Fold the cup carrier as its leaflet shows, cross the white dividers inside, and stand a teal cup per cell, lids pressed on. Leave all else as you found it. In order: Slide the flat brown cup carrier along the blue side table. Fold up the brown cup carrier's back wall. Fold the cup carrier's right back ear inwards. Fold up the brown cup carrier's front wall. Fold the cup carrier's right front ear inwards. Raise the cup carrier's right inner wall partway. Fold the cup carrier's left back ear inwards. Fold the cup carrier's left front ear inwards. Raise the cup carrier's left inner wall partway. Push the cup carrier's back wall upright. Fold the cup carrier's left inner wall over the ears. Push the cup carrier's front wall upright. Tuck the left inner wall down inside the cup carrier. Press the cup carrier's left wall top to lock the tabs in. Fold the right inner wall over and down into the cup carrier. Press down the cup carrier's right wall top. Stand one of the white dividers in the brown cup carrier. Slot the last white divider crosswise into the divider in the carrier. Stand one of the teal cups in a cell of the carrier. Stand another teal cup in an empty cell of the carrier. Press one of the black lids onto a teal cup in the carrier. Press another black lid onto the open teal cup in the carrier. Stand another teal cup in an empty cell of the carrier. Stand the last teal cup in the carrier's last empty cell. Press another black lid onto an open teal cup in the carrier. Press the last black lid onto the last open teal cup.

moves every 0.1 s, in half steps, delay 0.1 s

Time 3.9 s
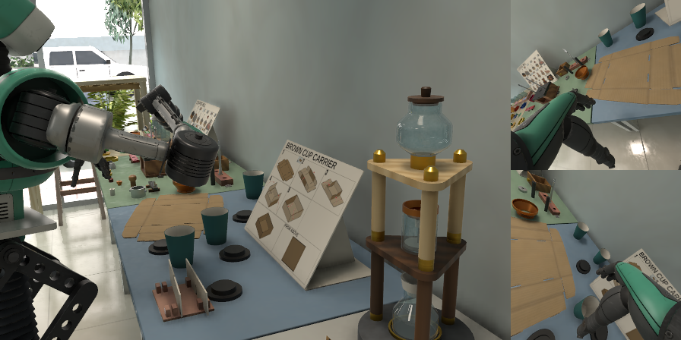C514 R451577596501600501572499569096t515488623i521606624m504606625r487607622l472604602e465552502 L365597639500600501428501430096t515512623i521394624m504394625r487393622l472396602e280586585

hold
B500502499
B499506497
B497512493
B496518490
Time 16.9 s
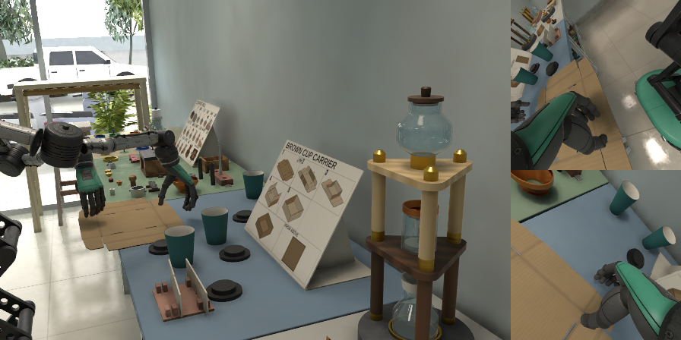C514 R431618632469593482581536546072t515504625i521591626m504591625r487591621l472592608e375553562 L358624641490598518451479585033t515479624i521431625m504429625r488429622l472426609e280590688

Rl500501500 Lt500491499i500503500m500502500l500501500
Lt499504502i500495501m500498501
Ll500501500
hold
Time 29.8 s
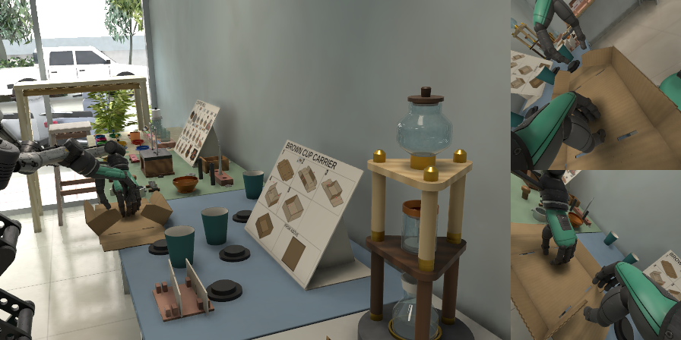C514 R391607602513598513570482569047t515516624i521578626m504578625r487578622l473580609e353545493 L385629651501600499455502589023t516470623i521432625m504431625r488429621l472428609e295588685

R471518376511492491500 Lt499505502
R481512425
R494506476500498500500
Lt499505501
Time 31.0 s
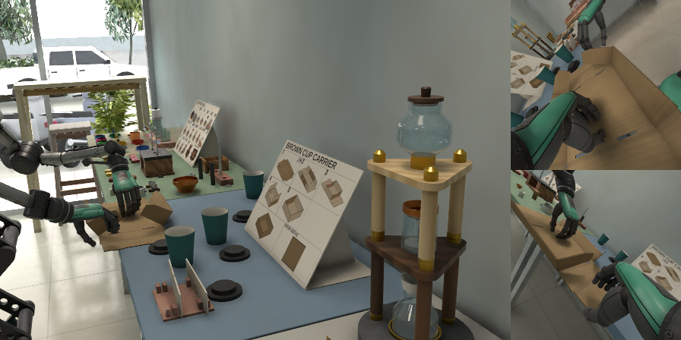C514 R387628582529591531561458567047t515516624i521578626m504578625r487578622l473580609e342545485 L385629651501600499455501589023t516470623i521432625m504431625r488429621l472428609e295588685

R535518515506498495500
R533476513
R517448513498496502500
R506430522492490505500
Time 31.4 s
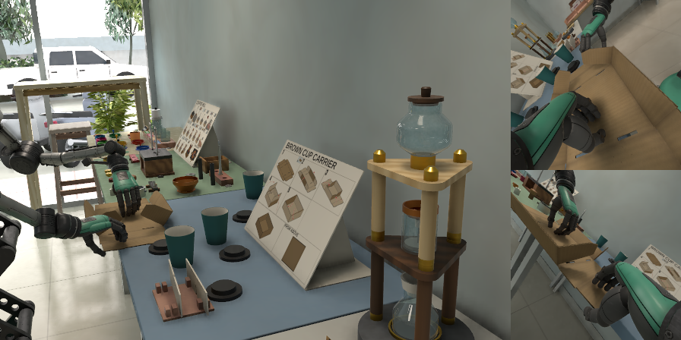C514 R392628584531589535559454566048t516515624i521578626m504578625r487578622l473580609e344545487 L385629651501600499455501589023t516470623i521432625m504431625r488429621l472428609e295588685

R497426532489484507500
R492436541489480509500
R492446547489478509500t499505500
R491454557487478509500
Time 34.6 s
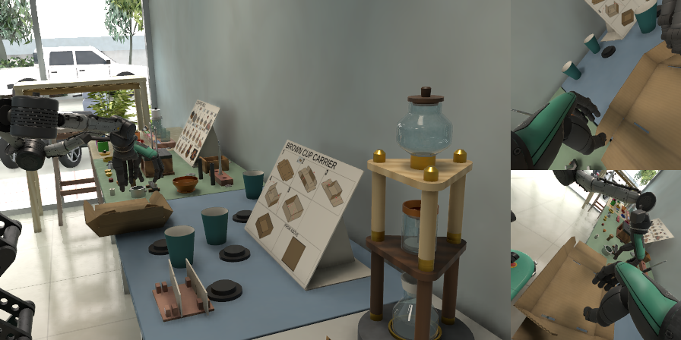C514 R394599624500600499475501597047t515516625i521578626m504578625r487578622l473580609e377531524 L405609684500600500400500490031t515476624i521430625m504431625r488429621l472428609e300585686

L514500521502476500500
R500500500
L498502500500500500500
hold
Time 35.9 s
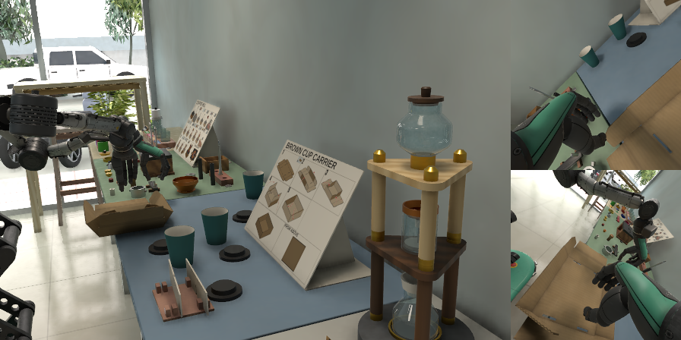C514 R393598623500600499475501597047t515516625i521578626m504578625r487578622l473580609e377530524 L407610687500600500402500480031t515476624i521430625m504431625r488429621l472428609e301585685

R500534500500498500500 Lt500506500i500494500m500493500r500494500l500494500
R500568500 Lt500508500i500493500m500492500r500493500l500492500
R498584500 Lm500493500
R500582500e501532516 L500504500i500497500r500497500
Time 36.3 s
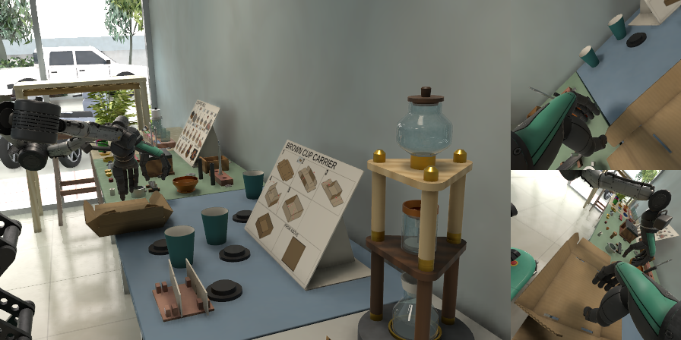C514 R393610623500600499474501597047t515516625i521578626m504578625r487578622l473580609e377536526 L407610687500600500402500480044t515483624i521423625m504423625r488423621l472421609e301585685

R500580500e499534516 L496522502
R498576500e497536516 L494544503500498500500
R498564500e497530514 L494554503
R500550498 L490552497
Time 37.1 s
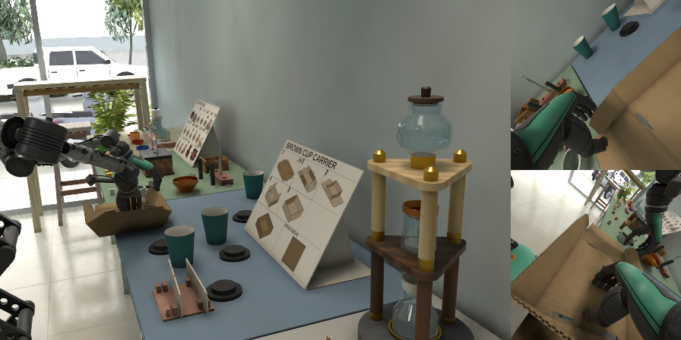C514 R393629624500600500474500597047t515515624i522575625m504576625r487578622l473580609e377545531 L393621682501600500402501479047t515484624i521421626m504423625r488422621l472420609e286591684

Ri499503501m500502501 L456498434
Rt499502500i499504501 L479498422i500502500
Rt499503500m500503501 L511498419
Ri498505500 L540502426
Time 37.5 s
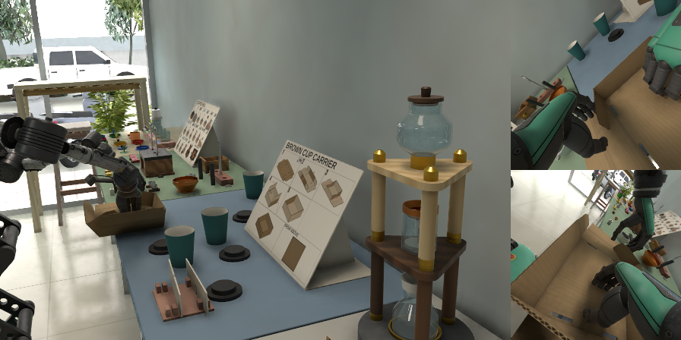C514 R393629624500600500474500597047t515514624i522575625m504576625r487578622l473580609e377546531 L387620667501600500402501479047t515484624i521422626m504423625r488422621l472420609e283594678

Rt499503500i498506500m500503501 L565504442
Rt499503500m500504501 L575504459e568488478
Rt499503500i499506501 L552502479e545488492
Rt499504501 L516500499
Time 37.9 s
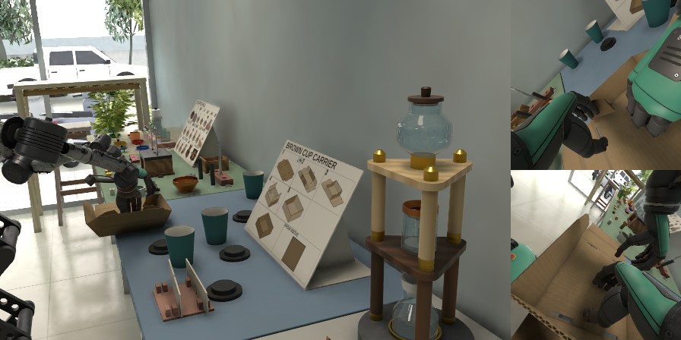C514 R393629624500600500474500597048t516515624i520578625m504577625r487578622l473580609e377545531 L399621657500600500402500479046t515484624i521423625m504423625r488422621l472420609e295593673

L472492519
Rt498504501m500504502 L441478531
L443452535
Rt498503500i500503501m499503502 L455432532500502500500i500499500
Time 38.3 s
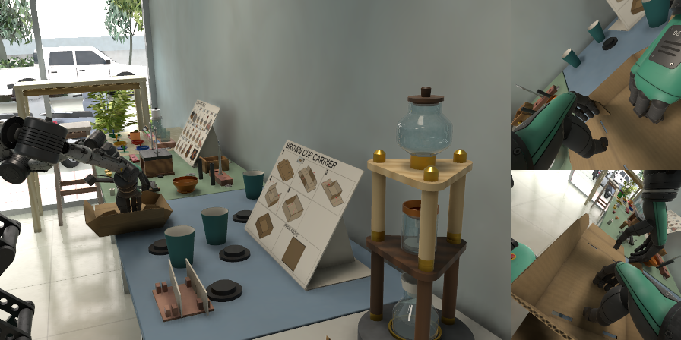C514 R393629624500600499474501597047t516516625i520578625m504577625r487578622l473580609e377545531 L389615662501600500402501479046t515484624i521423625m504423625r488422621l472420609e287594677

L435446520500510496500
L406474502499520492500
L387494492501526490500
Rt497504499m499504501 L383506488501526490500
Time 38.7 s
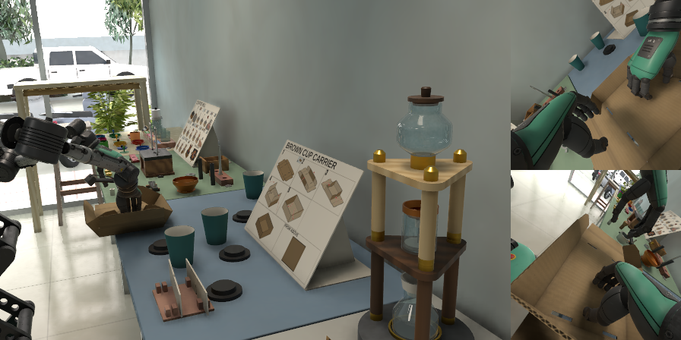C514 R393629624500600500474500597047t516515625i520578626m504577625r487578622l473580609e377545531 L370607663507600501401507491047t515484624i521422625m504422625r488422621l472420609e268593685

L393516489499526490500
L411528490499526490500
Ri501503501 L441556493499516494500
L478578500
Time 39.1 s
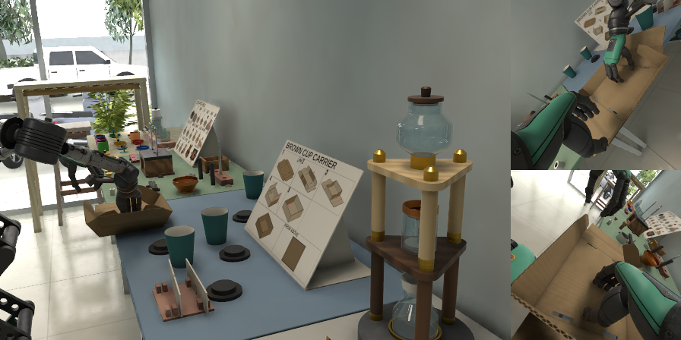C514 R393629624500600500474500597048t515515624i520578626m504577625r487578622l473580609e377546530 L351614661514599499401514508047t515484624i521422625m504422625r488422621l472420609e241583689

L528556518
L567520532
Ri501503500m500504501 L587500527
L589496510500502500500t500500501
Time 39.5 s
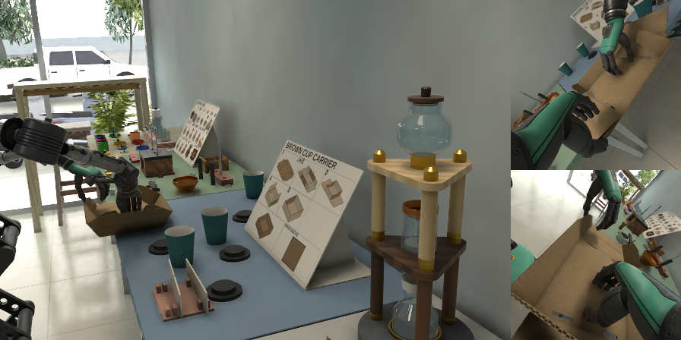C514 R393629624500600501475499597048t516515624i521578626m504578625r487578622l473580609e377546530 L362621665514599499401514508048t515485624i521422625m504422625r488422621l472420609e250587689

Ri501503500 L585494487t500499501
Rt496505500 L577496463500498500500
L555498439500492500500t501497500
L529500423500484500500
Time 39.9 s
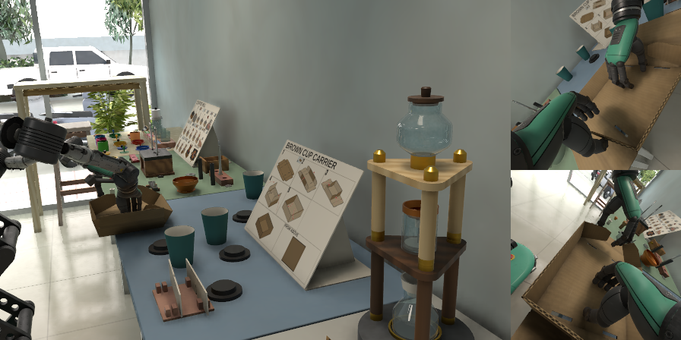C514 R393629624500600500475500597048t516515624i521578625m504578625r487578622l473580609e377545531 L377619658514599499401514506047t514485625i521422625m504422625r488422621l472420609e267594683

R498530496498498500500 L499502420500478500500
L478504428500476498500
Rt495505500m500503502 L480504456t502499500
L495500490
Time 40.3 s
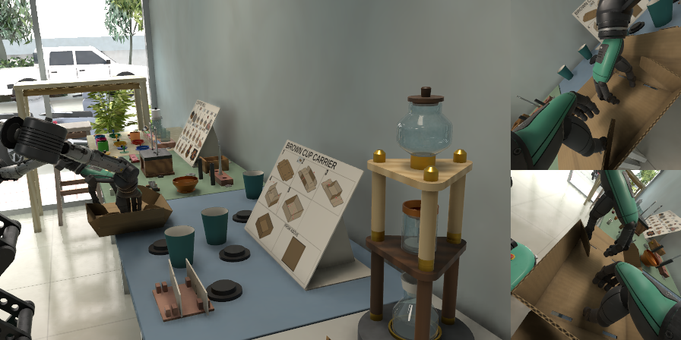C514 R393629624500600500475500597048t516516624i521578625m504578625r487578622l473580609e377545531 L374620643515599501401515492045t514483624i521422625m504422625r488422621l472420609e266598670

Rt495505500i501502501 L519490536500510502500
L532472569500520502500
L518444573500522500500t500501500
Rt494506499 L491426563498516498500
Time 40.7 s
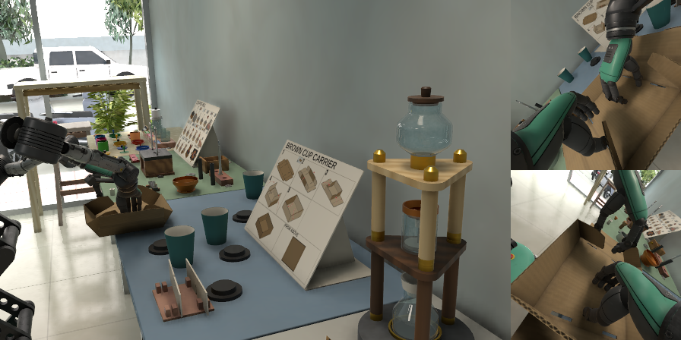C514 R393629624500600500475500597048t516515625i521578626m504578625r487578622l473580609e377545531 L377613653515599500401515503045t516483625i521422625m504422625r488422621l472420609e270595680

Rm499503501 L448456567497512494500t499501500
Ri500502500 L410496578499510488500
Ri500502500 L397516579499508486500
L402518573499508488500e350414531
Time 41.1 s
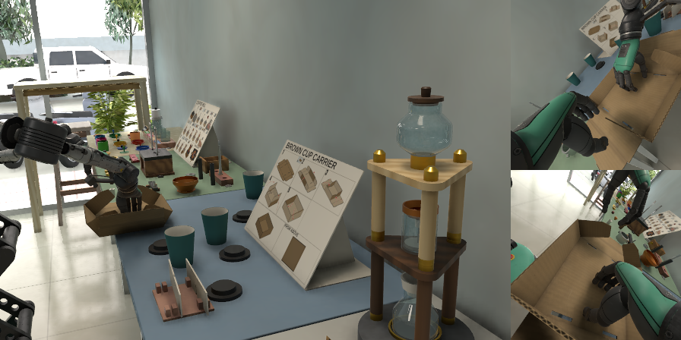C514 R393629624500600500475500597048t516515625i521578625m504578625r487578622l473580609e377545531 L361608669523597498403523511046t515484625i521422625m504422625r488422621l472420609e247584692

Rt494506499 L438512548499504492500e405436514
Rt494507499 L480506520e464472505
L501506506e494496501
hold
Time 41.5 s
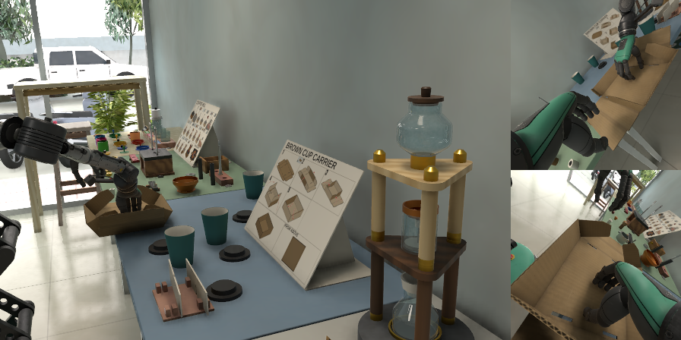C514 R393629624500600500475500597048t515515624i521578625m504578625r487578622l473580609e377545531 L353609675527596497405527513046t515484625i521422625m504422625r488422621l472420609e234576694

L502508502
Rm500503502 L502536502497500492500
Rt495506499 L504576502496500480500
L502598502496500474500
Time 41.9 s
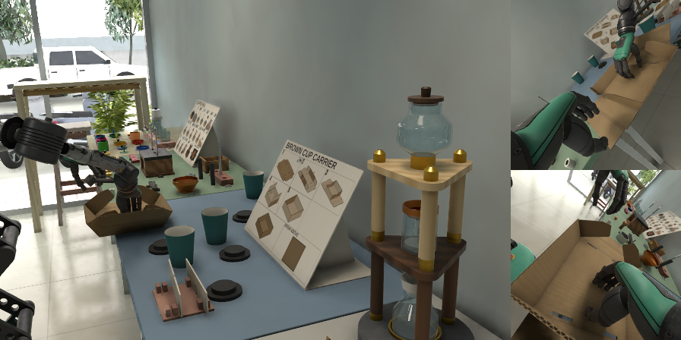C514 R393629624500600500474500597044t512518624i521577625m504577625r487578622l473580609e377546531 L353617675533594496407533513046t515484625i521422625m504422625r488422621l472420609e231576691

Rt498504500 L502602502496500474500
Rt499503500 L517576507498500482500
L533542513499500490500
Rt500502501 L535498513
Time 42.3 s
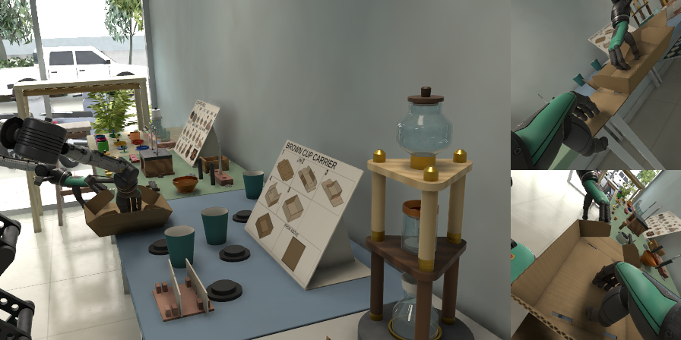C514 R393629624501600501474500597044t512518624i521577625m504577625r487578622l473580609e377546530 L357632676546588494412547512046t515484625i521422625m504422625r488422621l472420609e233578690

L527462510500502502500
Rt501501501 L520436494501508506500
Rt501500500 L518426478501516510500
Rt502500500 L523428464503522516500
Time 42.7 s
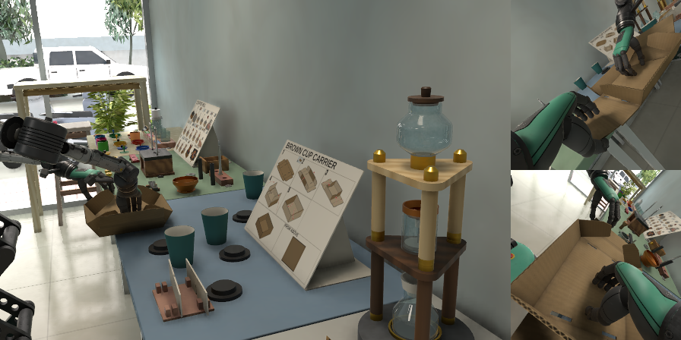C514 R393629624501600500474500597044t512518624i521577625m504577625r487578622l473580609e377545531 L360621675542590492412543518050t515487625i521422625m504422625r488422621l472420609e237576696

Rt502499500 L528434451504526520500t500496499e558494543
Rt503499500m500505501 L533444441504526520500t500494499
L538456432506528520500
Ri500504501 L542472426508528519500t500493500
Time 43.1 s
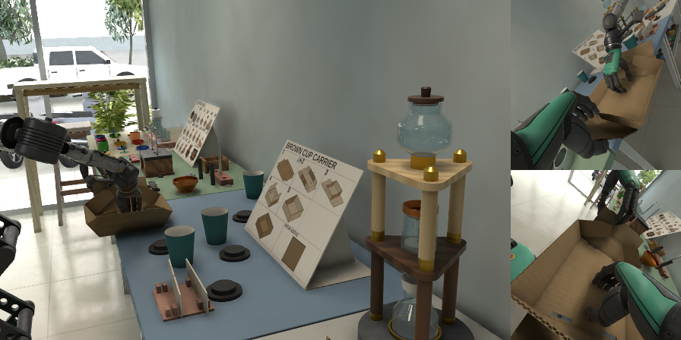C514 R393629624501600500474500597045t513518624i521577625m504577625r487578622l473580609e377546531 L365609662527596489411529536050t515487624i521422625m504422625r488422621l472420609e252577703

Rt504499501m500506502 L544486424508528517500t500493500
Rt504498501 L541498420507522513500t501493500
Rt505498501 L537508422505514510500t501493500
L526508448
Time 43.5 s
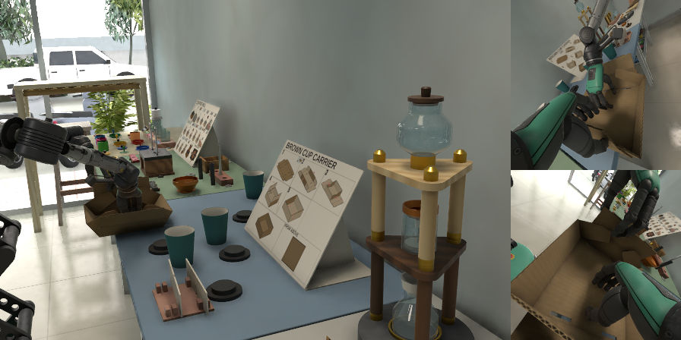C514 R394629624501600501474499596045t513518624i522577626m504577625r487578622l473580609e377546531 L373608645515599491416517551049t514487624i521422625m504422625r488422621l473419609e272584698

Rt505497501m499505501 L512502481500502500500
L498484518500504502500t502490499
Rt506496501 L486460549503506508500t502489499
Ri499505500m499505501 L482450566505506510500t502492499
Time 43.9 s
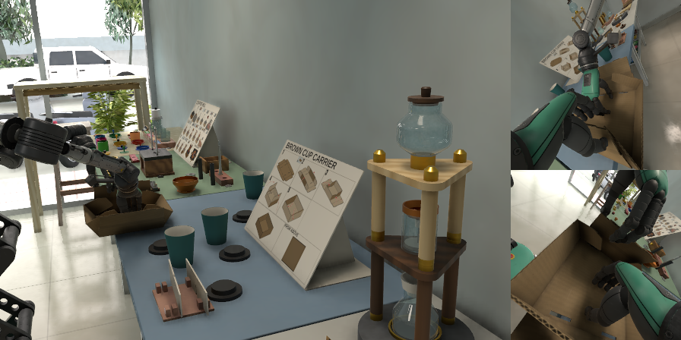C514 R394629624501600501473500596045t513518624i522577626m504578625r487578622l473580609e377546531 L372604647512599493417514554043t515481624i521422625m504422625r488422621l472419609e274582700

L480448568505506510500
Rt507495501 L486464545t501499500
L496486520502502504500t500503500
Lt499506501
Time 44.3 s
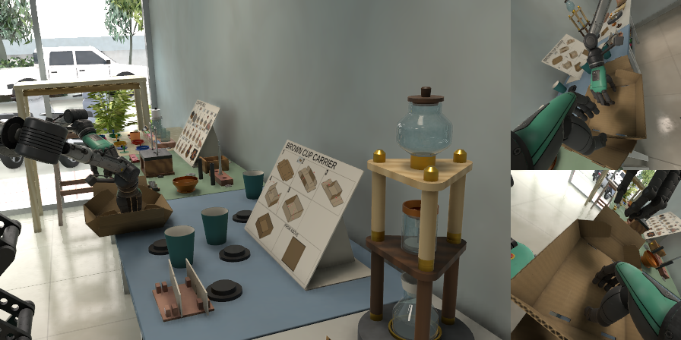C514 R394629624501600500473500596048t514517624i521579625m504580625r487578622l473580609e377546531 L368596657507600495418509557040t516478624i521422625m504422625r488422621l472419609e273576706

Rt507495501m500503501 L504502502t499506501
Rm500502502
R495510490t507488500i499508500m500509501r500507500l500506500 L506504520498510500500t500502500
R495474490t507480499i499515499m500516500r500512500l500509500 L511504555496532498500
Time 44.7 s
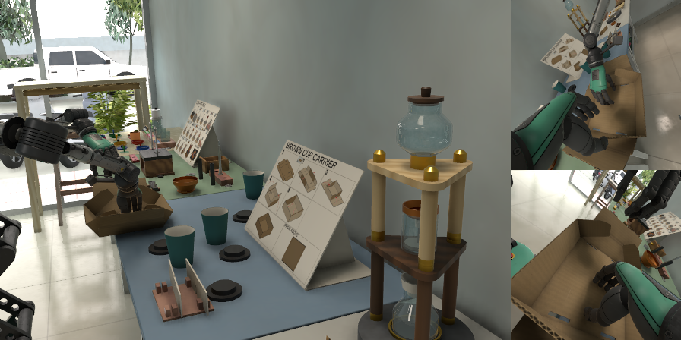C514 R394629624501600500473500596055t518513625i521583626m503582626r487580622l473582609e377545531 L369597658507600495420509560046t515484625i521422625m504422625r488422621l472419609e273576707

R497434494t501479499i500518499m501522499r500517500l500513498e504460480 L513502581494546497500e507480515
R502404502500502500500t496484500i500515500m500517499r500515500l500513496e504446480 L514500589493550495500e521486508
R507414507502514500500t494493500i501507500m500507499r500511500l500511495e503454484 L512502589493550495500
R518444517504532498500r500507500e501462490 L510502589493550495500
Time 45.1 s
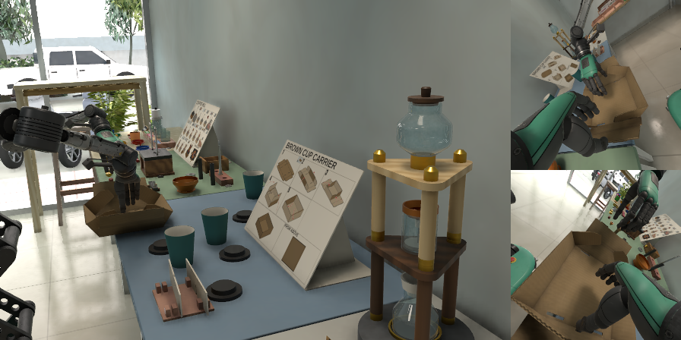C514 R394613624501600500478500598096t517491624i521603625m504604625r487598622l473597606e378536526 L372597677506599488447514583046t515484624i521422625m504422625r488422621l472419609e278572709

R528472524506548497500m500498500e502470498 L502510590496542496500
R533490527508556497500e505470510 L488522593498526498500
R531500529508558497500 L482526572
R529500530508558497500 L489514535500502500500
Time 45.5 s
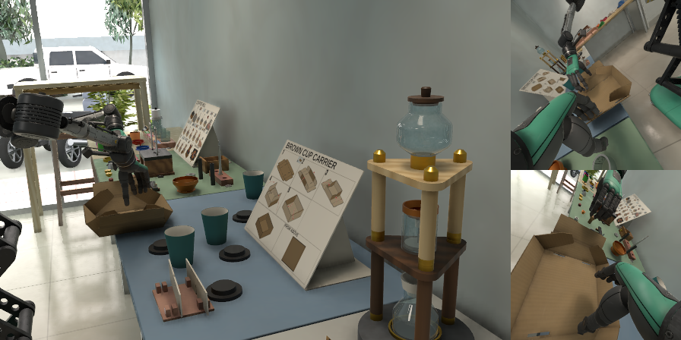C514 R402609631504600505522494597093t515492624i521597627m504602625r487602622l473598605e379530528 L370601696505598483466518592046t515484624i521422625m504422625r488422621l472419609e282569711

R529498530510558497500
R533500529510558495500 L500500498502500500500
R535500529510558495500
R535500531510560495500
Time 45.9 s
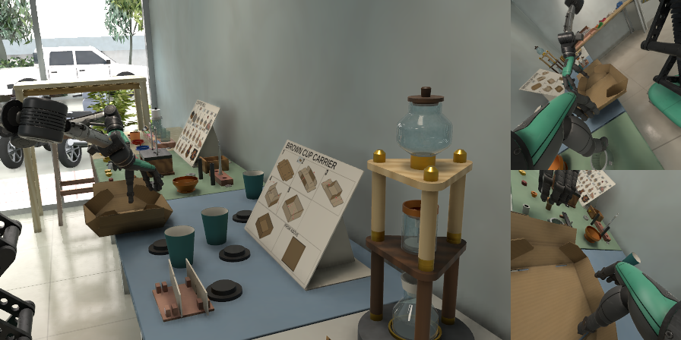C514 R408609636509599509556488582093t515492624i521597627m504602625r487602622l473598605e379536532 L370601696506598484466517592046t515484624i521422625m504422625r488422621l472419609e282569711

R535500531508560495500
R533500531508560495500
R524500524506546495500 L500500500
R511502511502524498500e500508526
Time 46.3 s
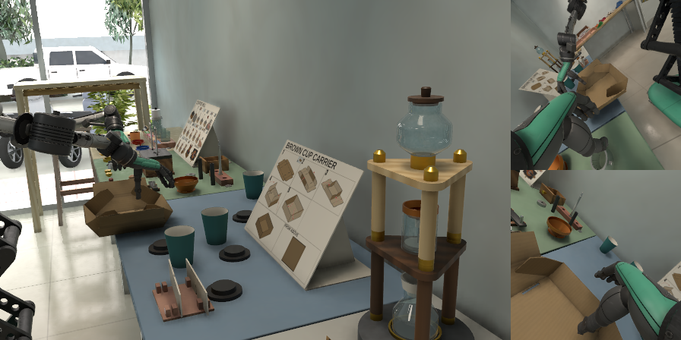C514 R415608643516598510584482550093t515492624i521597627m504602625r487602622l473598605e379544542 L370601696506598484466517592046t515484624i521422625m504422625r488422621l472419609e282569711

hold
R502500498500500498500
hold
hold
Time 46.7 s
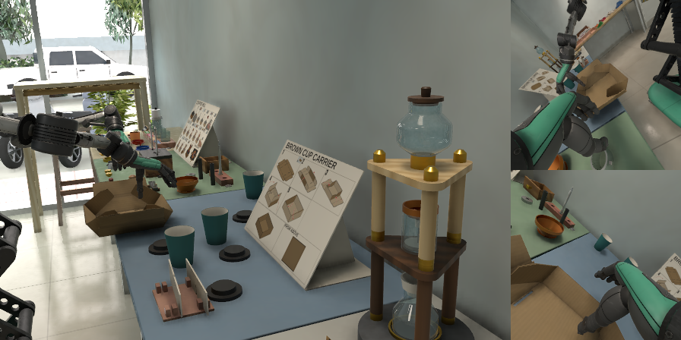C514 R415608643517598510585481550093t515492624i521597627m504602625r487602622l473598605e379544543 L370601696506598484466517592046t515484624i521422625m504422625r488422621l472419609e282569711

Lt500485500i500485500m500486501r500484500l502497500
Lt500482500m500485501r500483500l502496500
Li500487500m500485500r500485500l502496500
Li500493499m500492499l500496500
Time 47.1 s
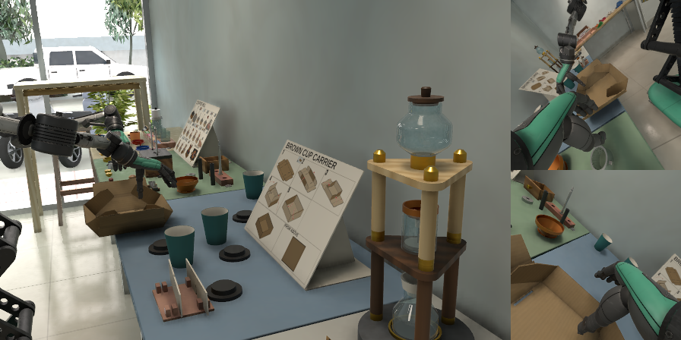C514 R415609643517598510585481550093t515492624i521597627m504602625r487602622l473598605e379544543 L370601696506598484466517592045t515469625i521408626m504408626r487406622l474416609e282569711

Li500496500l500495499
Lr500499500l499495499
Ll499495499
hold
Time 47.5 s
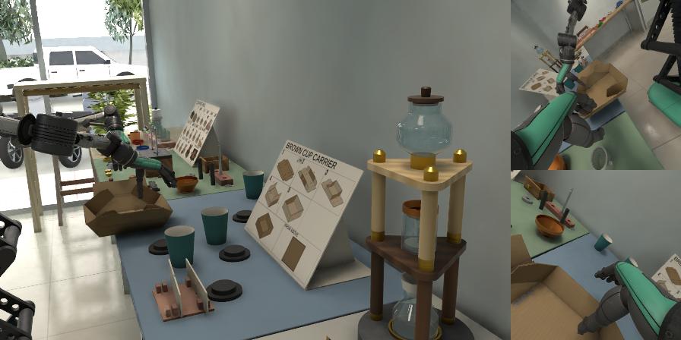C514 R415609643517598510585481550093t515492624i521597627m504602625r487602622l473598605e379544543 L370601696506598484466517592047t515466624i521404626m504404625r487404622l473408608e282569711

Ll499497499
Ll499496499
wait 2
R498538500 Ll500499499
R498576500
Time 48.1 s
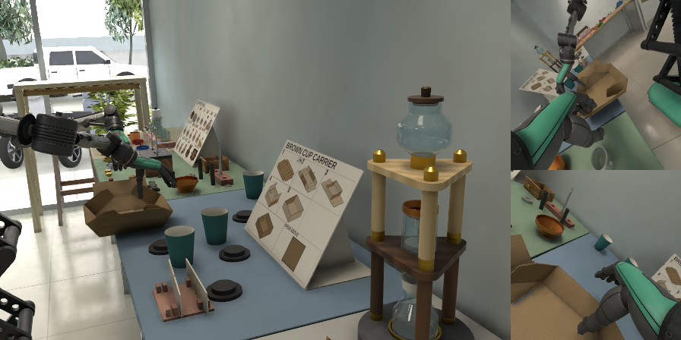C514 R415611643517598510585481550093t515492624i521597627m504602625r487602622l473598605e379546543 L370601696506598484466517592047t515466624i521404626m504404625r487404622l472404607e282569711

R498584498e489538515
R498570498e489530515 Ll500501501
R498554500e491526513 Ll501503502
R498540500e493520511 Ll500501501
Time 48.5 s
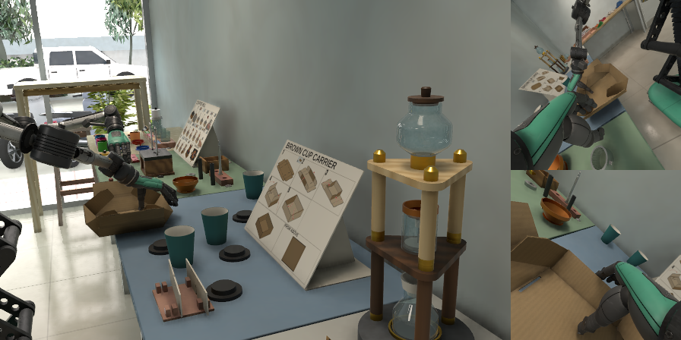C514 R415627643517598510585481550093t515492624i521599626m504602625r487602622l473598605e377553547 L370601696506598484466517592047t515466624i521404626m504404625r487404622l473404607e282569711

R498526498i500504498 Ll500499499
Rt501502501
Ri500505498
Ri501504497
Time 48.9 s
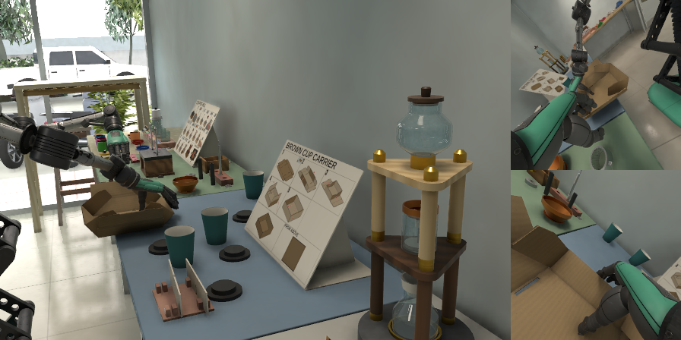C514 R415627643515598509585482550094t514492624i520600626m504602625r487602622l473598605e377553547 L370601696506598484466517592047t515466624i521404626m504404625r487404622l473406607e282569711

Rt501504501i501505498l499500500
Ri501501499m500484500r500488501l497496502
Ri501483503r499483502l495489504
Ri503484503m498491503r496483502l495491504
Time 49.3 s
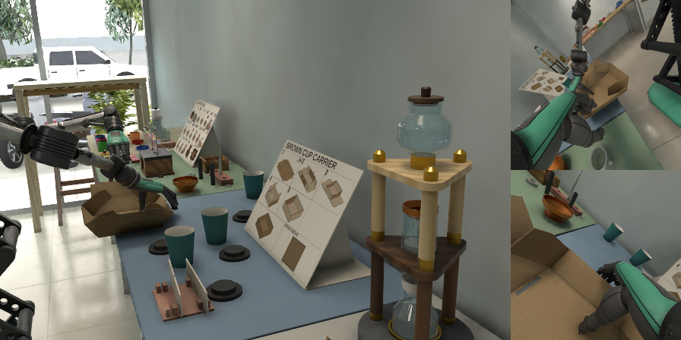C514 R415627643514599509585483550087t514493624i522600625m504590625r487592623l471592608e377553548 L369601696506598484466517592047t515466624i521404626m504404625r487404622l473407608e282569711

Ri502483502m499491503r498484500
Ri501483500m499491502r499485499
Ri501483500m500487500r501486499l500498500
Ri500484499m501487499r501488499
